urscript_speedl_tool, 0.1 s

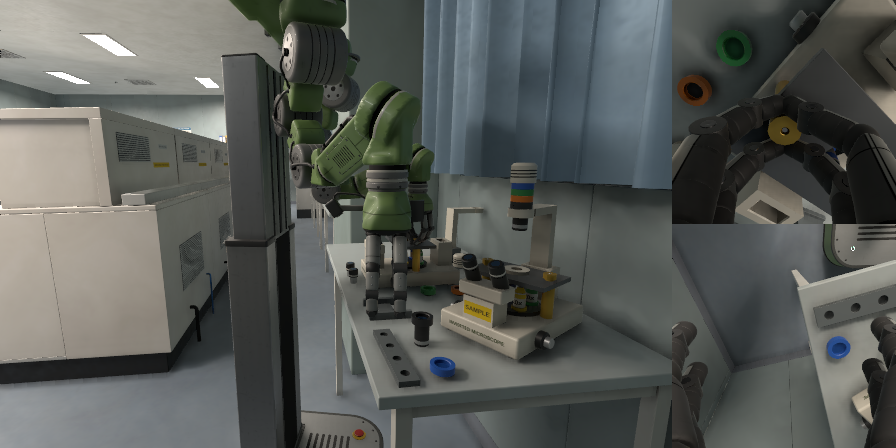R 73 189 512, 0 100 0, 14 0 99, 126, tips 18 -74 147, 18 74 147, -18 74 147, -18 -74 147. L 251 244 1086, 0 100 0, -72 0 69, 0, tips 19 4 146, 18 -6 147, -18 -5 145, -18 6 146. Base. Camera 1195, 0 17 99, 100 2 0

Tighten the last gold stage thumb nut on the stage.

speedl(in_tool([0.000, 0.000, 0.000, 0.00, 0.00, 0.00]), a=5) # right
rq_move(0) # right
set_thumb([0.000, 0.000, 0.000]) # right
set_index([0.000, 0.000, 0.000]) # right
set_middle([0.000, 0.000, 0.000]) # right
set_ring([0.000, 0.000, 0.000]) # right
speedl(in_tool([-0.004, -0.006, 0.001, 0.03, -0.01, 2.19]), a=5) # left
rq_move(255) # left
set_thumb([0.000, 0.000, 0.000]) # left
set_index([0.000, 0.000, 0.000]) # left
set_middle([0.000, 0.000, 0.000]) # left
set_ring([0.000, 0.000, 0.000]) # left
set_base([0.000, 0.000, 0.00])
